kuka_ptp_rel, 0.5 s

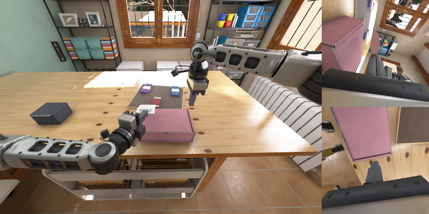R joints 99 27 -95 76 -82 91 -41, 526 -136 161, 0 0 -100, 100 0 0, 0. L joints 67 46 -100 133 154 69 -172, 460 65 155, 93 -36 -11, 12 0 99, 0. Torso joints 485. Base. Head 0 38. Camera 126 0 450, 79 0 -62, 0 -100 0

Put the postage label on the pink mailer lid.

R: PTP_REL {A1 0.12, A2 -0.10, A3 0.04, A4 -0.06, A5 0.06, A6 0.14, A7 0.05}
L: PTP_REL {A1 3.83, A2 -17.93, A3 -4.41, A4 -9.07, A5 3.63, A6 9.49, A7 2.48}
SET_torso({t1 -1.1})
